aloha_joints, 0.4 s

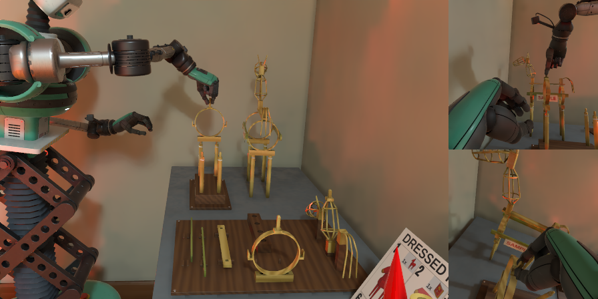R joints 100 -6 -89 73 49 -78 96, 556 199 323, 15 23 -96, 98 -16 12, 0, tips 15 37 124, 17 53 126, 6 43 64, -9 41 57, -20 39 53. L joints -51 1 23 131 149 -36 -94, 314 271 196, 79 -50 -35, -57 -38 -73, 13, tips 15 -33 124, 21 -61 125, 4 -61 125, -12 -62 122, -28 -63 109. Torso joints 252. Base. Camera 479 -1209 524, 9 96 -26, 100 -9 4
[-0.896, 0.013, 0.410, 2.282, 2.606, -0.627, -1.633, 0.14, 0.015, -0.033, 0.124, 0.021, -0.061, 0.125, 0.004, -0.061, 0.125, -0.012, -0.062, 0.122, -0.028, -0.063, 0.109, 1.751, -0.106, -1.551, 1.270, 0.856, -1.364, 1.681, 0.00, 0.015, 0.037, 0.124, 0.017, 0.053, 0.126, 0.006, 0.043, 0.064, -0.009, 0.041, 0.057, -0.020, 0.039, 0.053, 0.252, 0.000, 0.000, 0.000]

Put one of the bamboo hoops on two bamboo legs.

[-0.896, 0.014, 0.410, 2.281, 2.607, -0.627, -1.632, 0.14, 0.015, -0.032, 0.124, 0.021, -0.061, 0.125, 0.004, -0.061, 0.124, -0.012, -0.061, 0.122, -0.028, -0.063, 0.109, 1.730, -0.100, -1.565, 1.281, 0.836, -1.353, 1.697, 0.00, 0.016, 0.048, 0.120, 0.018, 0.042, 0.121, 0.006, 0.043, 0.064, -0.010, 0.041, 0.057, -0.020, 0.040, 0.053, 0.252, 0.000, 0.000, 0.000]
